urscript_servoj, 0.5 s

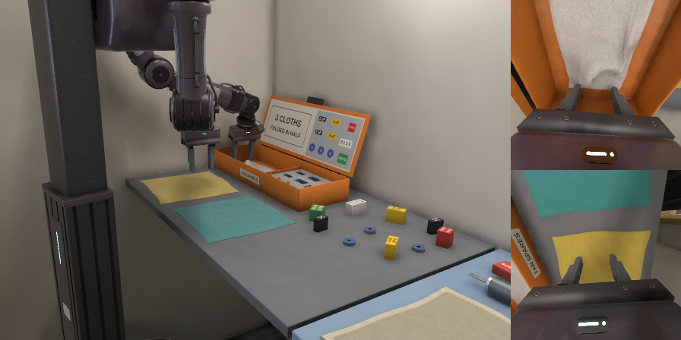R joints -1 1 -54 91 1 -90 -25, 291 75 888, -1 0 -100, -98 21 0, 50. L joints 29 1 -15 44 15 -72 78, 579 233 840, 4 21 -98, -99 17 0, 56. Torso joints 912. Base. Camera -460 -1049 1278, 63 73 -29, 76 -65 1
servoj([-0.0179, 0.0228, -0.9432, 1.5908, 0.0254, -1.5644, -0.4407]) # right
rq_move(138) # right
servoj([0.5095, 0.0140, -0.2536, 0.7731, 0.2705, -1.2607, 1.3588]) # left
rq_move(124) # left
set_torso([0.912])
set_base([0.000, 0.000, 0.0000])

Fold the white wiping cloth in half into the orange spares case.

servoj([0.5395, -0.0002, -0.2335, 0.6805, 0.2513, -1.2015, 1.3671]) # left
set_base([0.000, 0.000, 0.0002])
